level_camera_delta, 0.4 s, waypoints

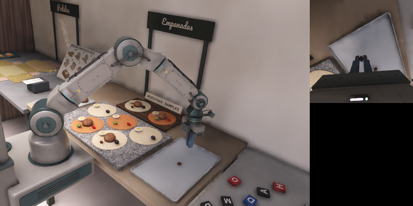R 212 612 909, -1 100 0, 45 0 -89, 12. Base. Camera 1489, 4 42 91, 100 -9 0

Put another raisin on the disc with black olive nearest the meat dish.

R381487572499536500499 B500500500
